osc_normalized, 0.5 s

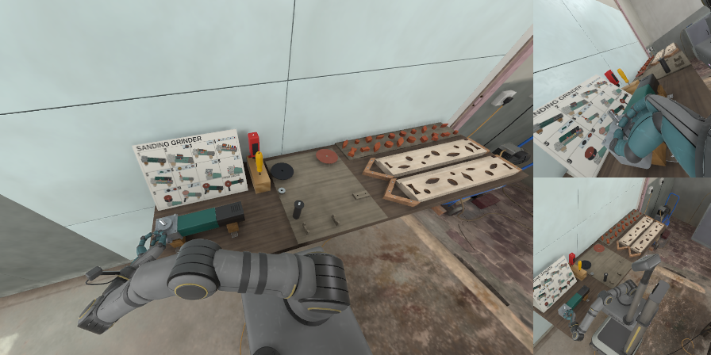R 343 426 121, 98 11 -15, 11 -99 -2, 0, tips 14 29 91, 16 46 92, 6 36 59. Base. Camera 14 140 674, 63 -17 -76, -27 -96 0

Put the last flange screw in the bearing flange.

[0.001, 0.005, -0.017, 0.062, 0.120, 0.000, 0.99, 0.000, 0.000, 0.000, 0.000, 0.000, 0.000, 0.000, 0.000, 0.000, 0.000, 0.000, 0.000]
